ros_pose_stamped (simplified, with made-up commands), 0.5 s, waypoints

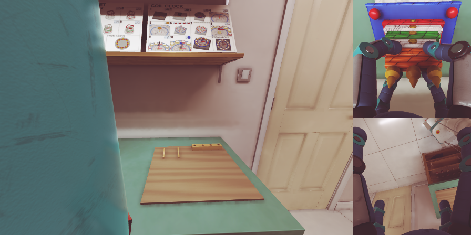R 273 -390 1393, 0 0 -100, 0 100 0, 126, tips 0 -73 123, 72 0 123, 0 72 123, -72 0 123. L 16 774 1005, 0 0 -100, -97 -23 0, 42, tips 0 27 122, 27 0 123, 0 -28 122, -28 0 122. Base. Head 60 16. Camera 123 80 1185, 49 83 -27, 86 -51 0
right_pose: {position: {x: 0.2729, y: -0.3901, z: 1.3932}, orientation: {x: 0.000, y: -1.000, z: 0.000, w: 0.001}}
right_gripper: {position: 0.1261}
right_thumb: {thumb_x: 0.0000, thumb_y: -0.0726, thumb_z: 0.1232}
right_index: {index_x: 0.0724, index_y: 0.0000, index_z: 0.1233}
right_middle: {middle_x: 0.0000, middle_y: 0.0724, middle_z: 0.1233}
right_ring: {ring_x: -0.0724, ring_y: 0.0000, ring_z: 0.1233}
left_pose: {position: {x: 0.0156, y: 0.7741, z: 1.0046}, orientation: {x: -0.786, y: 0.619, z: -0.001, w: 0.002}}
left_gripper: {position: 0.0419}
left_thumb: {thumb_x: 0.0000, thumb_y: 0.0269, thumb_z: 0.1224}
left_index: {index_x: 0.0265, index_y: 0.0000, index_z: 0.1225}
left_middle: {middle_x: 0.0000, middle_y: -0.0284, middle_z: 0.1221}
left_ring: {ring_x: -0.0280, ring_y: 0.0000, ring_z: 0.1223}
base: {forward: 0.0000, left: 0.0000, turn_left: 0.000}
head: {pan: 1.039, tilt: 0.278}

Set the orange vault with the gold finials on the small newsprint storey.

right_pose: {position: {x: 0.2731, y: -0.3901, z: 1.3932}, orientation: {x: 0.000, y: -1.000, z: 0.000, w: 0.000}}
right_ring: {ring_x: -0.0723, ring_y: 0.0000, ring_z: 0.1233}
left_pose: {position: {x: 0.0504, y: 0.7516, z: 1.0261}, orientation: {x: -0.786, y: 0.618, z: -0.001, w: 0.002}}
left_gripper: {position: 0.0995}
left_thumb: {thumb_x: 0.0000, thumb_y: 0.0565, thumb_z: 0.1235}
left_index: {index_x: 0.0567, index_y: 0.0000, index_z: 0.1233}
left_middle: {middle_x: 0.0000, middle_y: -0.0573, middle_z: 0.1229}
left_ring: {ring_x: -0.0569, ring_y: 0.0000, ring_z: 0.1235}
base: {forward: -0.0002, left: 0.0000, turn_left: 0.000}
head: {pan: 1.037, tilt: 0.279}
